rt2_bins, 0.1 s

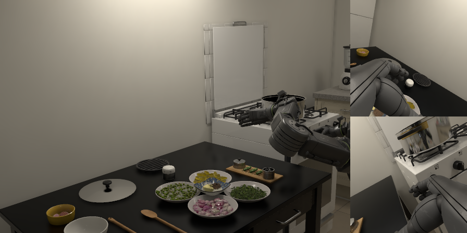R 435 -324 156, 63 66 -41, 72 -70 -1, 81, tips 13 -10 103, 18 89 104, 3 90 105, -11 90 102, -24 88 86. L 500 167 345, 65 -59 -48, -69 -72 -5, 81, tips 13 10 103, 18 -89 104, 3 -89 105, -11 -90 102, -24 -88 86. Base. Camera -308 1528 728, 66 -72 -23, -74 -67 -4

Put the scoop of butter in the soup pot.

0 128 128 128 128 128 128 0 128 128 128 128 128 128 128 128 128 128 128 128 128 128 128 128 128 128 128 128 128 0 128 128 128 128 128 128 128 128 128 128 128 128 128 128 128 128 128 128
